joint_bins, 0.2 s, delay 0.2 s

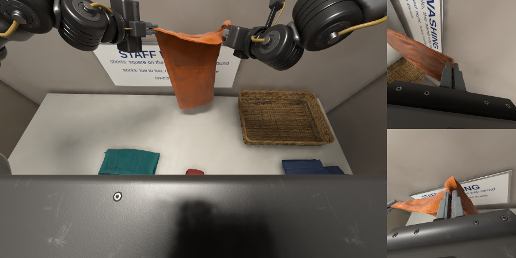R joints 123 29 -128 130 -26 -55 166, 591 -107 539, 86 37 -35, 26 -91 -31, 5. L joints 84 41 -63 126 -65 -36 45, 594 124 553, 75 -48 -45, 45 -13 88, 3. Torso joints 942. Base. Head 0 63. Camera 114 0 818, 45 0 -89, 0 -100 0

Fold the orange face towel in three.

127 127 136 120 113 150 126 9 132 125 126 121 121 136 137 0 127 128 128 128 128 128
